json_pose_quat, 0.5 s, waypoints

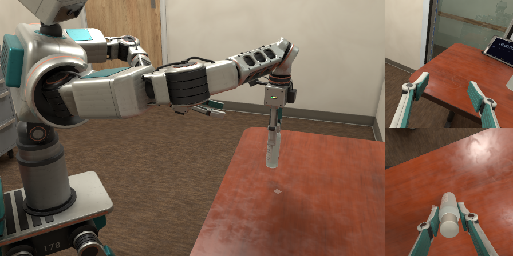R 683 -492 156, 0 0 -100, 80 60 0, 37. L 668 -188 138, 85 -45 -27, -47 -88 1, 81. Camera -41 -1330 700, 42 80 -43, 89 -46 -1
{"right": {"position": [0.683, -0.492, 0.156], "rotation": [0.001, -0.447, -0.895, -0.002], "gripper": 0.037}, "left": {"position": [0.668, -0.188, 0.138], "rotation": [0.149, 0.773, -0.192, 0.586], "gripper": 0.081}}

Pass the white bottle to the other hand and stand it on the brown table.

{"right": {"position": [0.633, -0.686, 0.152], "rotation": [-0.001, -0.440, -0.898, 0.001], "gripper": 0.027}, "left": {"rotation": [0.148, 0.773, -0.191, 0.586]}}
